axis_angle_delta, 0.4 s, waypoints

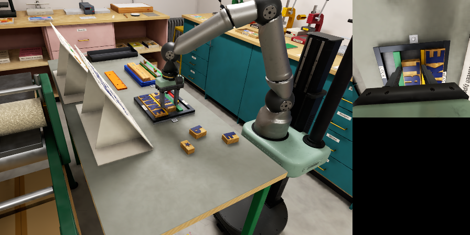R 444 -237 41, 0 0 -100, 100 -1 0, 54. Base. Camera 891 556 556, -44 -72 -54, -87 50 5

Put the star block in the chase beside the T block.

position: 0.8 3.4 3.4; rotation: 0.00 -0.01 -1.00 9.7; gripper: 6.0
